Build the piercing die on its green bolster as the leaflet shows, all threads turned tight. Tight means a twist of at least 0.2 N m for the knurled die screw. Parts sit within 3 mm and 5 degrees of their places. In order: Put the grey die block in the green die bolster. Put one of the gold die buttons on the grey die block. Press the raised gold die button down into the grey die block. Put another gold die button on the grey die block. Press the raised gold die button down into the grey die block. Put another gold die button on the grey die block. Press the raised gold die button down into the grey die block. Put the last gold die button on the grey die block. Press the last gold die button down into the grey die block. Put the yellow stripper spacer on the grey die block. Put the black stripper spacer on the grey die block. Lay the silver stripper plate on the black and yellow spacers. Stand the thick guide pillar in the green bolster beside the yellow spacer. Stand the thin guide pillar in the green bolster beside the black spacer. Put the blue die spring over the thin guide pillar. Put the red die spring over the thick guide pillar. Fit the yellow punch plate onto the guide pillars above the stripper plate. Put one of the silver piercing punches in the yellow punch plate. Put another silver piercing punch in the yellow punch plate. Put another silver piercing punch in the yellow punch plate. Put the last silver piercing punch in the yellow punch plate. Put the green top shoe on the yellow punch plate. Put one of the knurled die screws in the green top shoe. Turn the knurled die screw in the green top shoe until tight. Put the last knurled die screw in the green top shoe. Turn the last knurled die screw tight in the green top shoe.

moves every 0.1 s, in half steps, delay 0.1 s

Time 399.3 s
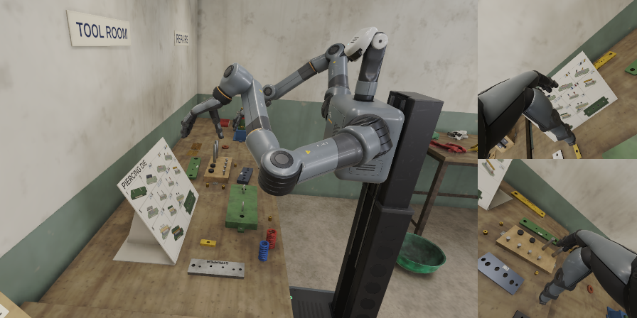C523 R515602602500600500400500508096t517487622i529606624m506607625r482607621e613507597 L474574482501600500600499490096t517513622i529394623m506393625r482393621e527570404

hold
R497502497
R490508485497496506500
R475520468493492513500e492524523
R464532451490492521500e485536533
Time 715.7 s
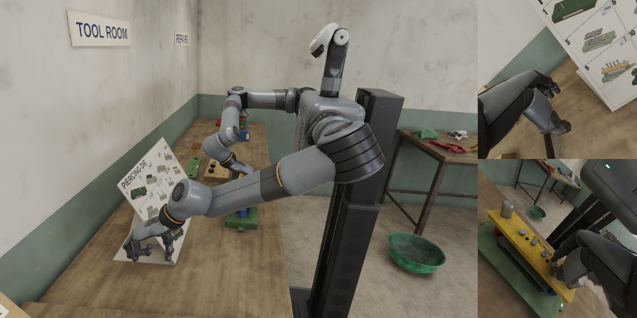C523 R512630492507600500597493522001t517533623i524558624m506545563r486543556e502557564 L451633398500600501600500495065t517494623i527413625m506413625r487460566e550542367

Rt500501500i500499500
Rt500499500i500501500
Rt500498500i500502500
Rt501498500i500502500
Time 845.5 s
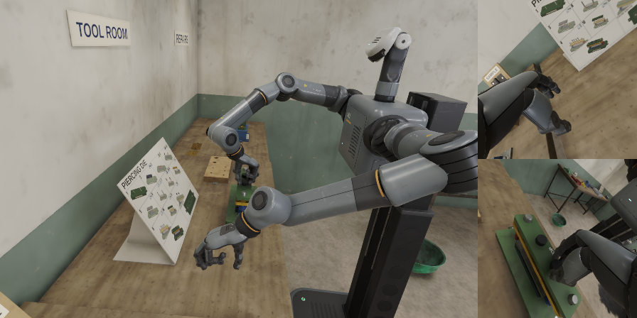C523 R513624497498600501587502548020t517528623i525564624m506565624r487541560e547538537 L496633394500600501600500495065t517494623i527413625m506413625r487460566e595542363

R503500503497608500500t501507499i500499500m500498499
R504500501497608500500t501506499i500499500r500501500
R504500501496610501500t501505499i500500499e518478590
R504500501496608501500t501504499i500501500m500499500r500500502
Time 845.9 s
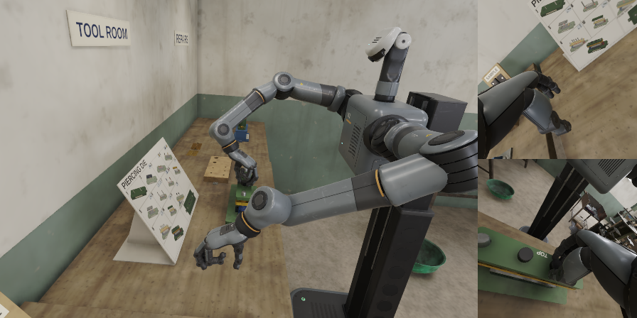C523 R513624497498600501596502472020t517528624i525565624m506565624r487542558e547539551 L496633394500600501600500495065t517494623i527413625m506413625r487460566e595542363

R504500501497608500500t501503499r500499503
R504500499496608499500t501505498i500499500m500498499
R503500497496608501500t502508498i500497500m500496499r500500501
R503500497496608501500t502511497i500496499m500495498r500501498
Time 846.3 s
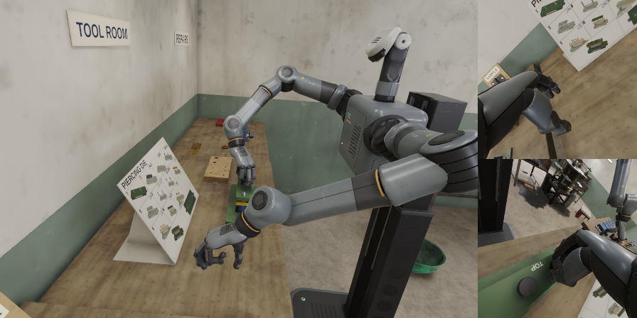C523 R513624497499600501539501408021t517528623i525566624m506565624r487541561e553533569 L496633394500600501600500495065t517494623i527413625m506413625r487460566e595542363

R503498497496600501500t502514497i500494499m500493498
R501498499497564500500t502515496r500501497
R501498499499524501500t502514497
Rt502511497i500496499m500494498
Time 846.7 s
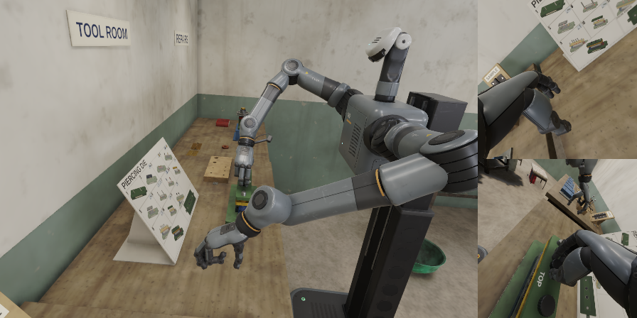C523 R514624497499600500482500402019t517529623i525565625m506565624r487542558e560526578 L496632395500600501600500495065t517494623i527413625m506413625r487460566e595542363

Rt502509498i500497499m500496498r500500499
Rt501506499i500498499m500497499
R503498497500496500500t500502500i500499500m500499500
R503498497500484500500t500499500i500500501m500501500r500500501
